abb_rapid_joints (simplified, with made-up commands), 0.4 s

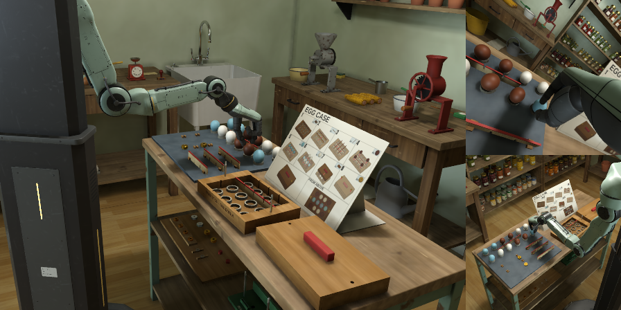R joints 62 13 87 -3 -57 5, 371 -540 103, 4 -9 -100, 39 -91 10, 6, tips 20 39 149, 21 74 150, 8 53 89, -13 48 79. Torso joints 834. Base. Camera -1223 -587 674, 93 6 -37, 8 -100 4
MoveAbsJ [62.5,12.6,87.0,-3.5,-57.2,5.0], v10, fine, tool0;
g_MoveTo 5.6;
Set_thumb [19.5,38.6,148.7];
Set_index [21.1,74.0,149.9];
Set_middle [8.2,52.7,89.0];
Set_ring [-13.1,48.4,79.3];
Set_torso [833.7];
Set_base [0.0,0.0,0.0];

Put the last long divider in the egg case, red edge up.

MoveAbsJ [52.1,18.8,77.8,-11.7,-54.6,18.1], v300, fine, tool0;
g_MoveTo 5.8;
Set_thumb [19.5,38.2,148.4];
Set_index [21.1,74.1,149.9];
Set_middle [8.2,52.2,88.3];
Set_ring [-13.0,48.5,78.7];
Set_base [0.2,0.0,0.0];
